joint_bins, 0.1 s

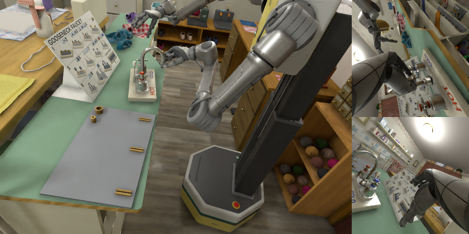R joints 58 66 -87 87 21 31 52, 698 -210 1032, 27 55 -79, 35 70 62, 104, tips 9 -10 133, 25 112 135, 6 113 135, -11 113 131. L joints 26 17 -73 117 -37 -87 1, 513 1 976, 74 48 -47, -55 84 0, 9, tips 16 -32 134, 17 -67 135, 7 -49 68, -11 -46 60. Torso joints 816. Base. Camera 273 934 1479, 11 -75 -66, -96 -25 12

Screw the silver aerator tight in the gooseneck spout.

128 128 128 128 128 128 128 255 128 128 128 128 128 128 128 128 128 128 128 128 128 112 135 110 118 109 134 0 128 128 128 128 128 128 128 128 128 128 128 128 128 128 128 128
